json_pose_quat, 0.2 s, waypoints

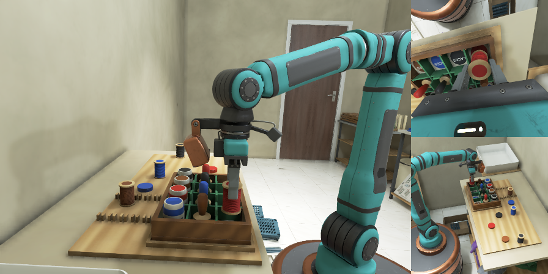R 506 180 135, 0 0 -100, 12 99 0, 44. Camera 619 707 366, -9 -97 -21, -100 9 3
{"arm": {"position": [0.506, 0.180, 0.135], "rotation": [0.002, -0.061, -0.998, -0.001], "gripper": 0.044}}

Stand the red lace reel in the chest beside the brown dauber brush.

{"arm": {"position": [0.505, 0.179, 0.113], "gripper": 0.039}}
